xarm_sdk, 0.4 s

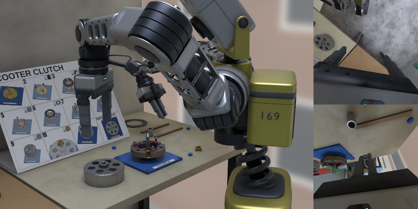R 348 -445 105, -56 32 -77, -49 -87 0, 12. L 319 248 297, 0 0 -100, 0 100 0, 110. Base. Camera -76 1138 618, 26 -92 -28, -96 -27 -1
right.set_servo_cartesian([348.3, -444.6, 104.8, 179.9, 39.8, -29.7])
right.set_gripper_position(94)
left.set_servo_cartesian([318.7, 247.7, 296.5, -179.9, 0.0, 180.0])
left.set_gripper_position(850)
base.move(0.0, 0.0, 0.0)

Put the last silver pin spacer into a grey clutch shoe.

right.set_servo_cartesian([341.6, -399.4, 111.2, 180.1, 40.1, -47.3])
right.set_gripper_position(2)
base.move(-0.2, 0.0, 0.0)
